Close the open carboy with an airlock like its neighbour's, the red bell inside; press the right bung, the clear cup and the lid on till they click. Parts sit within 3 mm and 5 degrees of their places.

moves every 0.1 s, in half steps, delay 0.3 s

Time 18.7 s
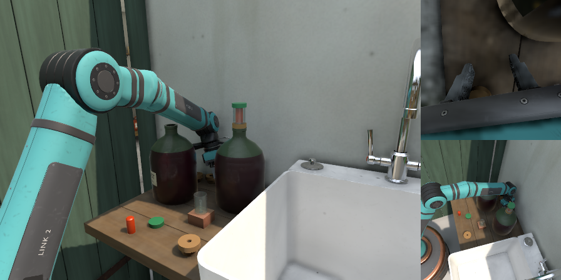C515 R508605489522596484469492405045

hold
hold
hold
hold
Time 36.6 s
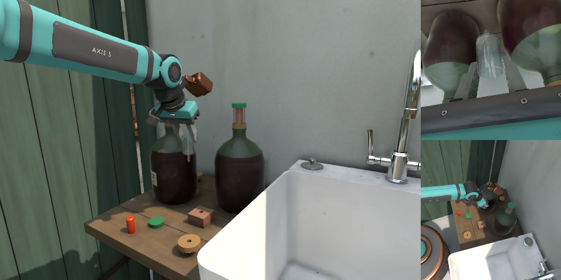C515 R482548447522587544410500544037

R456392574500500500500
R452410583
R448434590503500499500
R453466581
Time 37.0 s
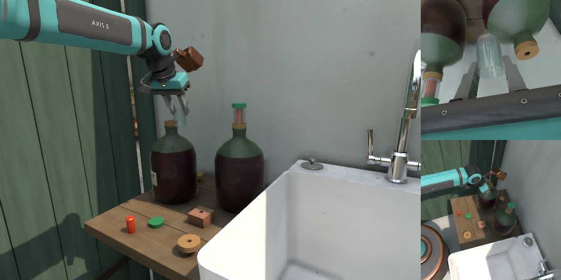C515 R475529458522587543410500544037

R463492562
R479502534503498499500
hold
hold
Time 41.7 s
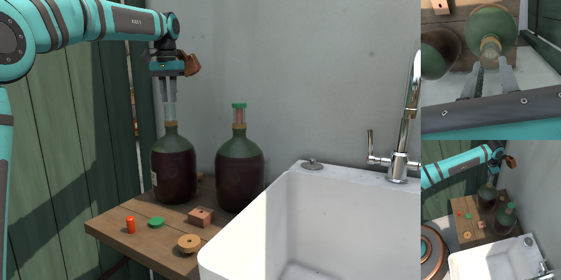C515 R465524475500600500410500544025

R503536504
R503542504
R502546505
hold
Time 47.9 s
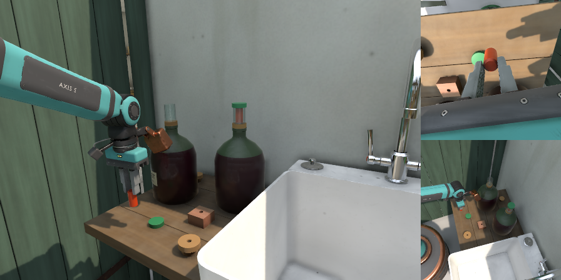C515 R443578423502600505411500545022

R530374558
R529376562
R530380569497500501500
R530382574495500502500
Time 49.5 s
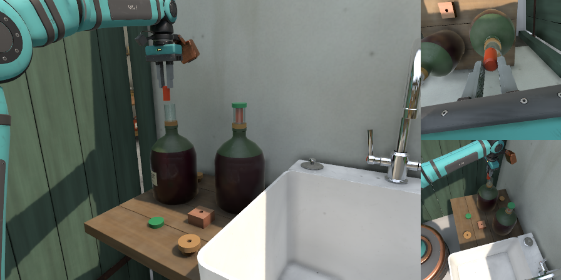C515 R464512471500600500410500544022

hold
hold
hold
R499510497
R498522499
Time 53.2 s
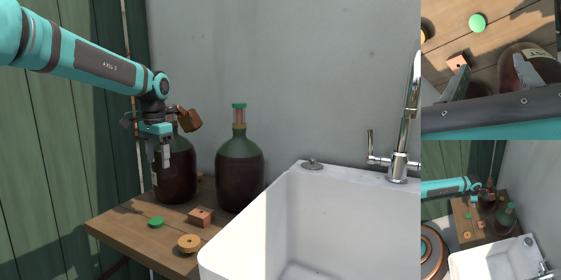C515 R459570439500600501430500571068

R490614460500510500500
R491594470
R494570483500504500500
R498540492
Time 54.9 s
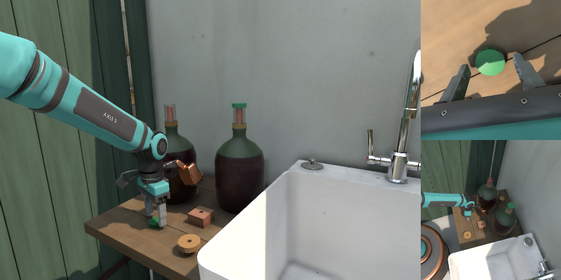C515 R456608428500600500436500577068

R498498499500500500460
R499498497500500500460
R501498498500500500460
R501498498500500500490
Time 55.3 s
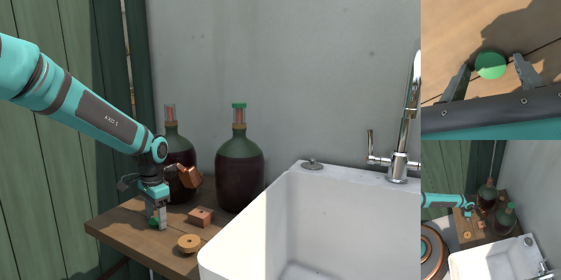C515 R456610427500600500437500578066

R500498500500500500490
R498498499500500500490
hold
hold
hold
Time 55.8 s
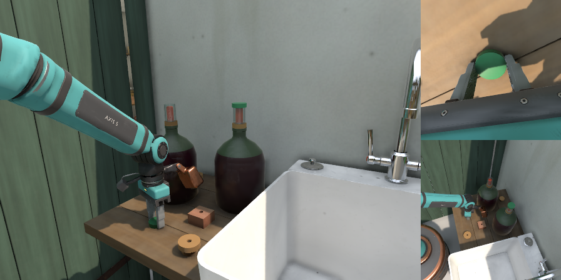C515 R456610427500600500437500578045

hold
R500478500500498500500
R502454501
R506418506501496498500
R509392512503494499500
R512374520503492499500
R510368526501490498500
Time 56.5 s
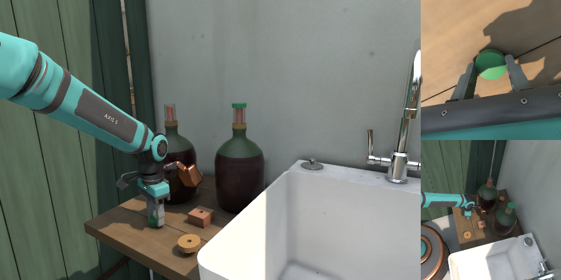C515 R456607428500600500437500577045

R508368534501488498500
R507370541500486500500
R505370544500484500500
R507370545499484502500
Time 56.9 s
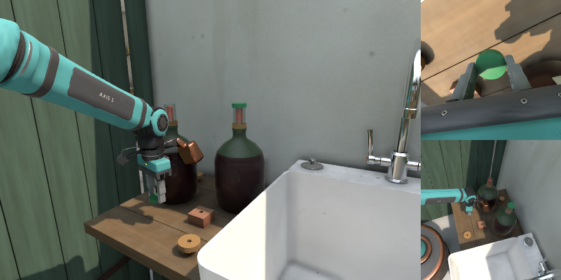C515 R458588431501600501433499575045

R506370547500484500500
R508372548500484500500
R507372550500484500500
R507374550499484502500
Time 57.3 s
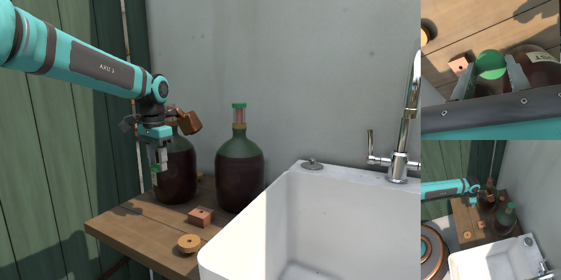C515 R459567438501600501427500569045

R508374552499484502500
R507378557499482502500
R509382567500482500500
R511394579500482500500
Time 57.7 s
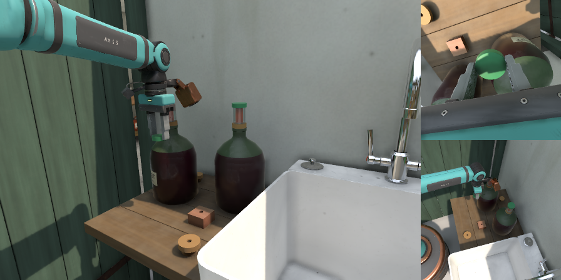C515 R461545446501600501421500561045

R514420595500482500500
R517452606497482501500
R515484593497484501500
R511504570499488502500
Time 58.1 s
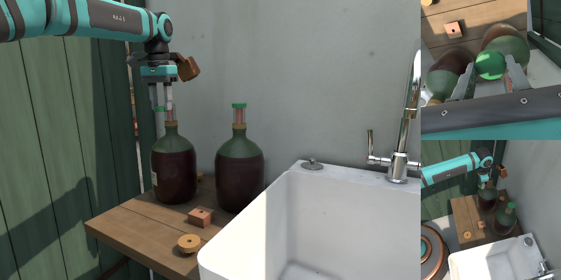C515 R462525457500600501415500553045

R505510540
hold
hold
hold
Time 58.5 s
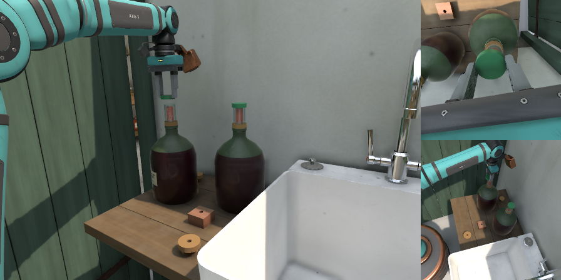C515 R465520473500600499411500545045

hold
hold
R501506498
R501516498
R501520498
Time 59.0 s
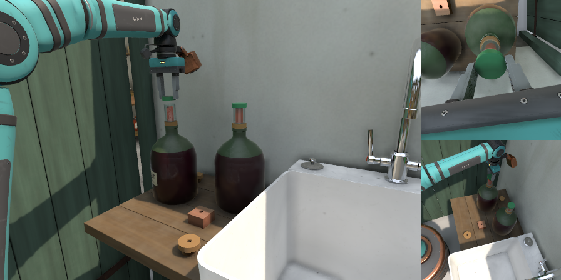C515 R465521475499600500410499544045

R501520498
R501520498
R501518498
R500514500501500498500
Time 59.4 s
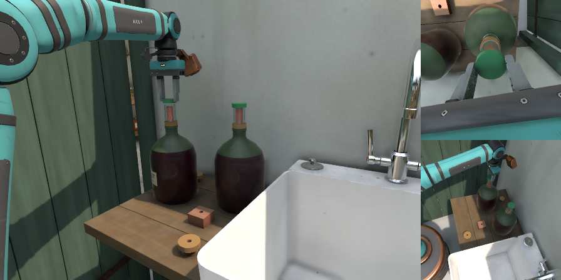C515 R465524475499600500410499544045

hold
hold
hold
R498504499500500500510
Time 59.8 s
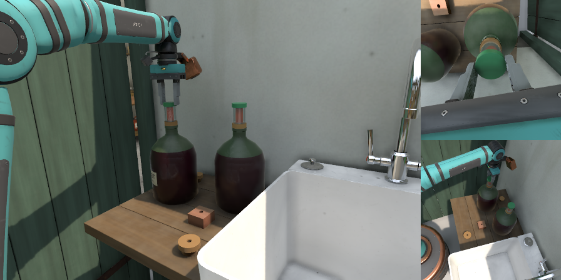C515 R465526475500600500410500544045

hold
hold
R500496496500500500500
R500488496
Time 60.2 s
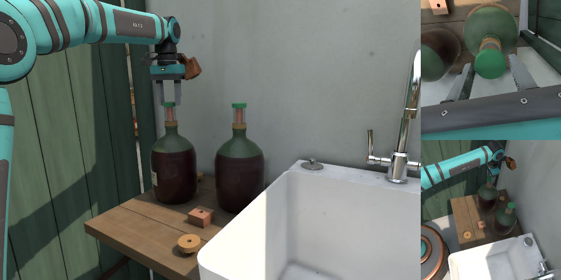C515 R465527475500600500410500544055

R499476497
R499468497
R499470497
R499480497
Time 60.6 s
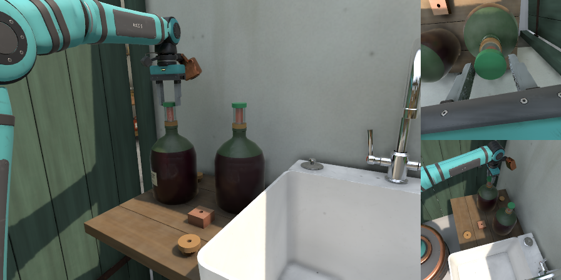C515 R465527475500600500410500544055

hold
R499494497
R499496497500500500471
hold
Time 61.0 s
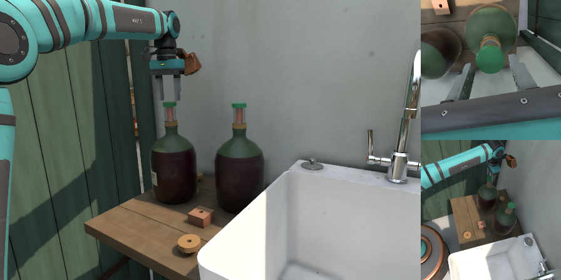C515 R465523475500600500410500544055

hold
hold
hold
R501504498
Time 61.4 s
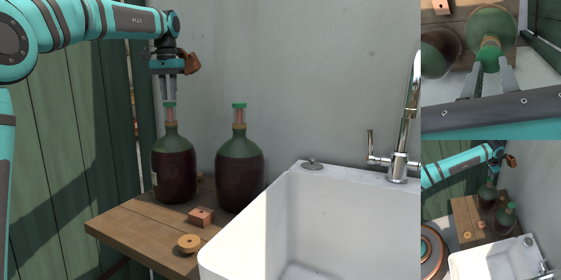C515 R465522475500600500410500544026

R501512498
R501518498
R500520500
R500522500
R501528503
R501534503
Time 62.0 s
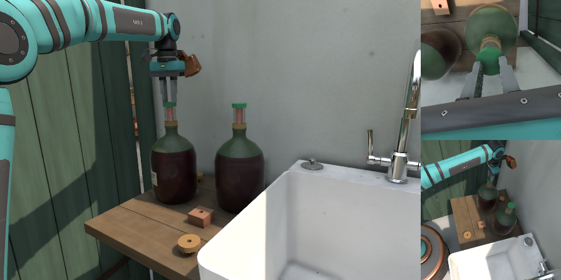C515 R465524475500600500410500544026

R502540505
hold
hold
hold
R501528503
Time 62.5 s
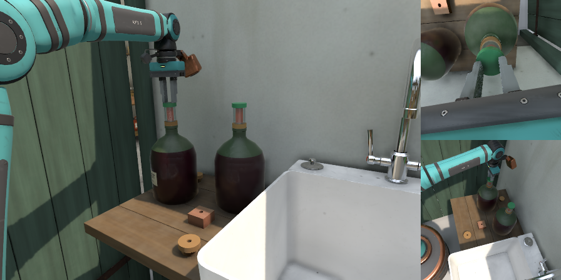C515 R465524475500600500410500544026

R500516500
R499504497
R499494497
R499490497
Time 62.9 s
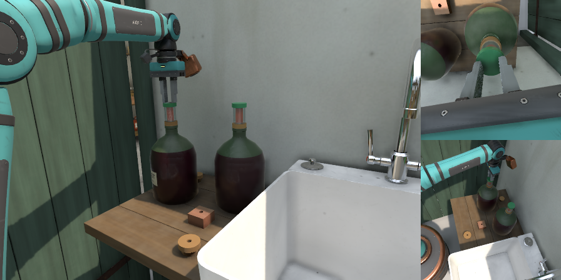C515 R465524475500600500410500544026

R499490497503500499530
hold
hold
hold
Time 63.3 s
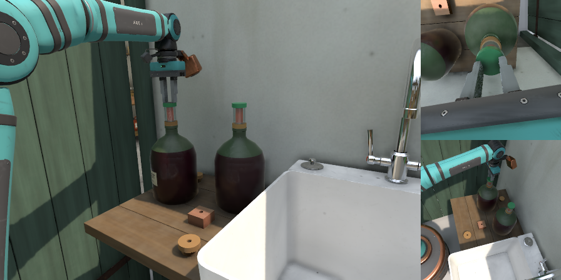C515 R466524475500600499410500544026

R499498497
R499506497
R499514497
R499516497
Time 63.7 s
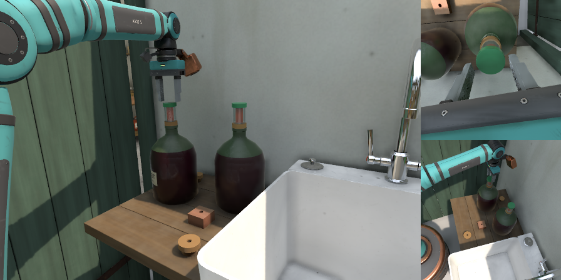C515 R465523475500600500410500544056

R499512497
R499506497
hold
hold
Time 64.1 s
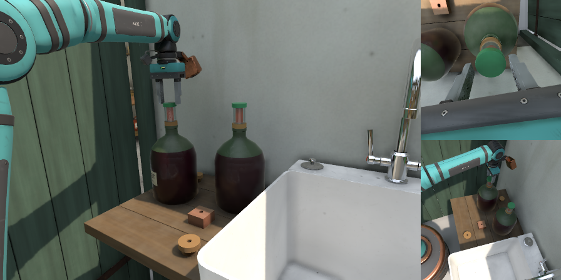C515 R465526475500600500410500544056

R499498497500500500460
R499498497500500500460
R499498497500500500460
R499498497500500500490
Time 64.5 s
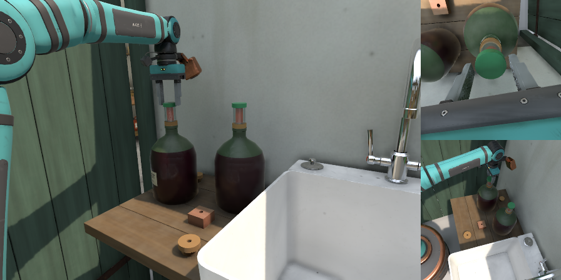C515 R465527475500600500410500544056

R499498497500500500490
R499498497500500500490
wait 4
R499496497
hold
hold
hold
R499494497
hold
hold
R499496497500500500514
R501498498500500500518
hold
R500498500500500500527
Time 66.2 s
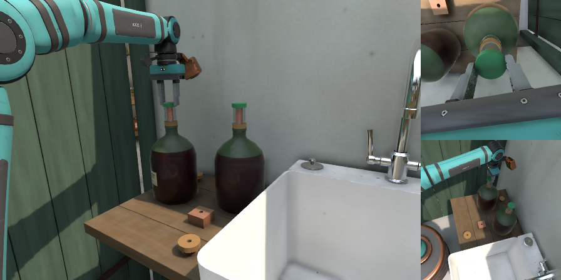C515 R465527475500600500410500544045

R499484497
R496466491
R491450472
R481442448
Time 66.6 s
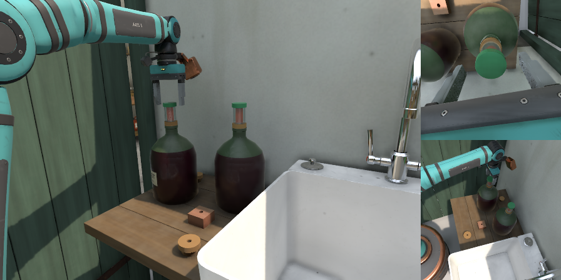C515 R465526475500600500410500544090

R471452420
R463468402
R461484394
R463492394
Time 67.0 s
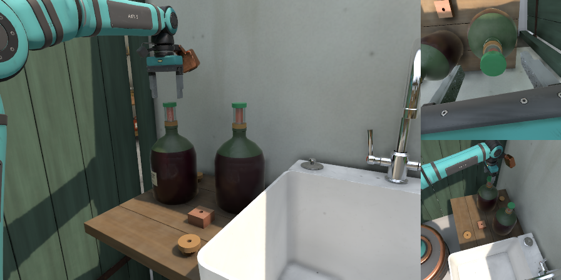C515 R464519470500600500410500544090

R469496412
R477496435
R486498463
hold
